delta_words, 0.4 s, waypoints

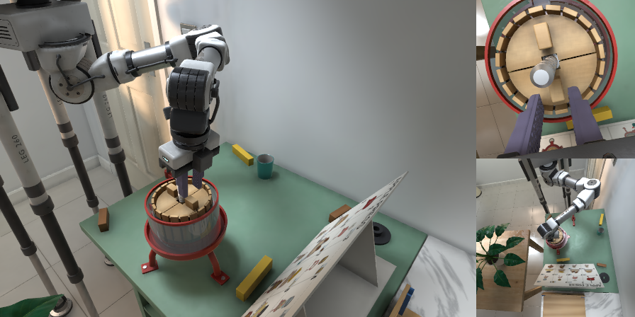R -109 408 513, -12 99 12, 67 0 74, 27. Base. Camera 646, -1 55 83, 100 2 0

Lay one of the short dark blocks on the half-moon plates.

R right 3 up 24 near 2 ccw 1 B500500500
